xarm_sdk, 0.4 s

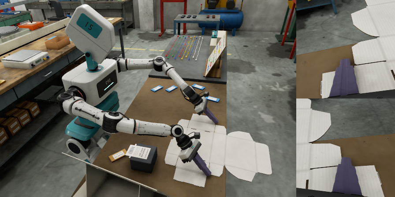R 792 -202 819, 68 -13 -73, -19 -98 0, 0. L 765 214 817, 69 5 -73, 6 -100 -1, 0. Base. Camera 842 -924 1700, -36 76 -54, 92 40 -5
right.set_servo_cartesian([791.8, -202.2, 818.8, 179.9, -43.5, -10.6])
right.set_gripper_position(0)
left.set_servo_cartesian([764.9, 213.9, 817.2, -179.4, -43.5, 2.9])
left.set_gripper_position(0)
base.move(0.0, 0.0, 0.0)

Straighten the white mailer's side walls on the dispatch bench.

right.set_servo_cartesian([779.0, -170.8, 815.5, 180.4, -41.5, -7.5])
left.set_servo_cartesian([729.9, 241.3, 816.4, -179.5, -38.8, 6.2])
base.move(-0.1, 0.0, 0.0)
